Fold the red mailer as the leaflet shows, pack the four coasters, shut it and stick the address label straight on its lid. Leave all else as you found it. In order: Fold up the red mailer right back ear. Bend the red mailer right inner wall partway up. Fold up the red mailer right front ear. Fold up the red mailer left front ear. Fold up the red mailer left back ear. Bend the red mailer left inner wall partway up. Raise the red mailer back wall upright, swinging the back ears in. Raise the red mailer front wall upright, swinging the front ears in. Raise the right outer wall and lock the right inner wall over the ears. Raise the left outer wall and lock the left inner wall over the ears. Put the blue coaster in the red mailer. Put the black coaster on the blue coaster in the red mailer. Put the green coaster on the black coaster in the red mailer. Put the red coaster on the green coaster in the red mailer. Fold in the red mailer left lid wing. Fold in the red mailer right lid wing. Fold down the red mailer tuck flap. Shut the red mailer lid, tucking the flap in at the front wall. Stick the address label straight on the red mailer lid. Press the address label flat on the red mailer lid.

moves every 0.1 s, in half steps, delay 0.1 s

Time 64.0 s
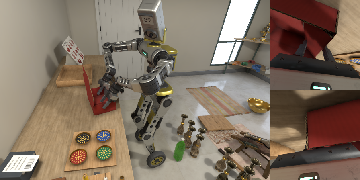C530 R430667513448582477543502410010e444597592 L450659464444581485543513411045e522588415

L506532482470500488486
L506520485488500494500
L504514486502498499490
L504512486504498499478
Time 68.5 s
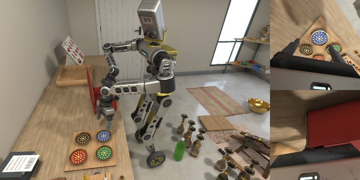C530 R435667515446582480537502407009e444598591 L462650407486598489563500423100e540581409

hold
hold
hold
hold
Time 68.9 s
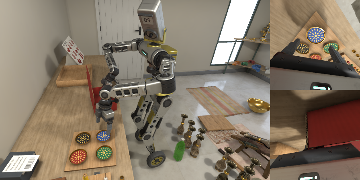C530 R435667515446582480537502407009e444598591 L462651404486598489564500423100e540581409

L500542500
L499578498
L499580498
L499560498
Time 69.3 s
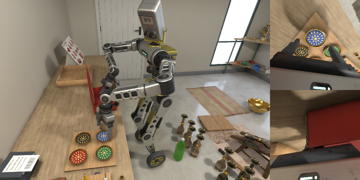C530 R435667515446582480537502407009e444598591 L463659404487598489564500423100e539584409

L500534500e488504502
L500512500500498500474
hold
L500500500500500500500
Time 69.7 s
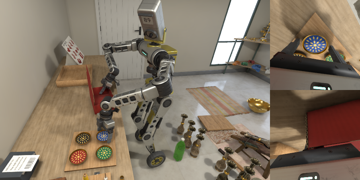C530 R435667515446582480537502407009e444598591 L462667404487598489565500424092e536586410

hold
L498492501
L496452514500504500500
L490412533498508501500
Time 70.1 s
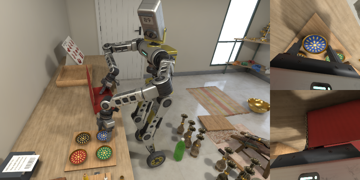C530 R435667515446582480537502407009e444598591 L462665404487598489564500423083e537585410

L483422569498514504500
L478458604501522504500
L487480622500526503500
L504486627500524503500
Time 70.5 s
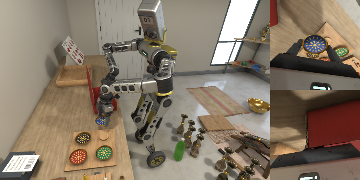C530 R435667515446582480537502407009e444598591 L459652422482598490554501416083e537581410

L527490624502524499500e484486505
L540492619502522496500
L536492619502522496500
L516492620503524495500
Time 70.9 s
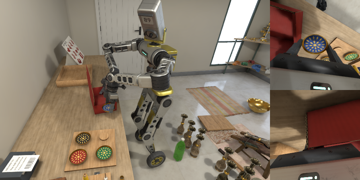C530 R435667515446582480537502407009e444598591 L465649449481598493538501408083e533578411

L476490611502524496500
L437492598500524497500e397486554
L412504588499522498500
L406522575500520500500
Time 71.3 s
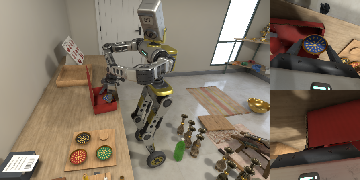C530 R435667515446582480537502407009e444598591 L458647472483599497521500402083e516576419

L430562550500514500500
L458596528500508503500
L482602509
L494584499
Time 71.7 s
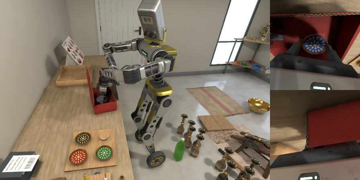C530 R435667515446582480537502407009e444598591 L445662483483599498512500401083e500583432

L499550496
hold
L500504497
hold
L500506497502500499513
